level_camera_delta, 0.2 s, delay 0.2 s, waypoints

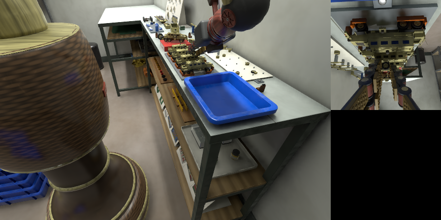R 99 194 587, -18 54 82, -98 1 -21, 15. Base. Camera 1052, -2 62 78, 100 4 0

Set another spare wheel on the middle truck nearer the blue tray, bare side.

R501508501500500500493 B500500500
